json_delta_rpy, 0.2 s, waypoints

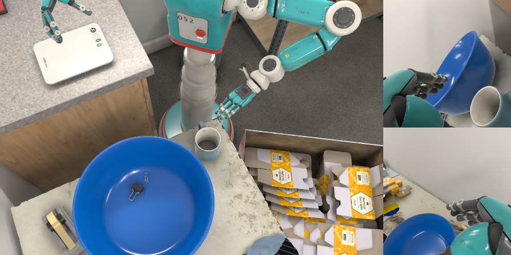R 368 -147 1263, 27 80 -54, 93 -36 -8, 63, tips 10 -8 81, 14 69 82, 3 70 83, -8 70 80, -19 69 68. L 264 166 923, 37 -24 -90, -74 50 -44, 63, tips 10 8 81, 14 -69 82, 2 -69 82, -8 -70 80, -18 -67 68. Camera 730 217 1796, -40 -13 -91, -33 94 1

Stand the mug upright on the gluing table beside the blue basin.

{"right": {"position": {"x": 0.3, "y": 0.1, "z": -0.1}, "rotation": {"roll": 0.0, "pitch": 0.1, "yaw": 0.0}}, "left": {"position": {"x": -3.1, "y": 2.9, "z": 1.3}, "rotation": {"roll": -0.6, "pitch": -0.2, "yaw": -0.3}, "thumb": {"thumb_x": 0.1, "thumb_y": 0.0, "thumb_z": 0.0}, "index": {"index_x": 0.0, "index_y": -0.4, "index_z": 0.2}, "middle": {"middle_x": 0.0, "middle_y": -0.2, "middle_z": 0.0}, "ring": {"ring_x": 0.1, "ring_y": 0.7, "ring_z": 0.1}, "little": {"little_x": 0.0, "little_y": -0.1, "little_z": -0.1}}}
